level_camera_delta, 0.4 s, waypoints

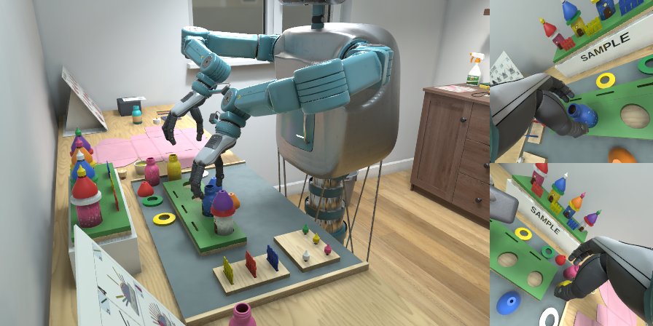R -178 351 1068, 0 100 -1, -92 -1 -39, 62, tips 15 8 125, 21 85 125, 4 85 125. L -95 415 868, -1 100 1, 59 0 81, 62, tips 15 -8 125, 21 -85 126, 4 -85 125. Base. Camera 520, 0 37 93, 100 1 0

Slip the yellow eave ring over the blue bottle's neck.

R500500500t500500500i500500500 L474458500500544500501t500500500i500500500m500500500
